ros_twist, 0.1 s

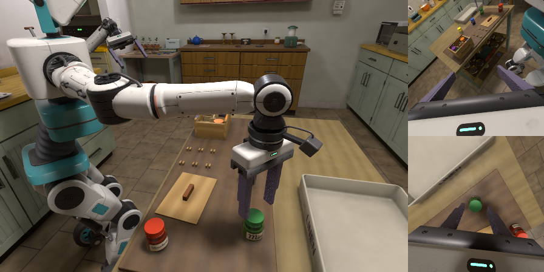R 258 -781 120, 0 1 -100, -99 11 0, 68. L 421 181 297, 9 -76 -65, -97 7 -22, 128. Base. Camera -61 -994 503, 55 69 -48, 77 -63 -2

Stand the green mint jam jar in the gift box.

right_twist: {linear: {x: -0.003, y: -0.008, z: -0.004}, angular: {x: 0.00, y: 0.00, z: 0.00}}
right_gripper: {position: 0.068}
left_twist: {linear: {x: 0.000, y: 0.000, z: 0.000}, angular: {x: 0.00, y: 0.00, z: 0.00}}
left_gripper: {position: 0.128}
cmd_vel: {linear: {x: 0.000, y: 0.000}, angular: {z: 0.00}}
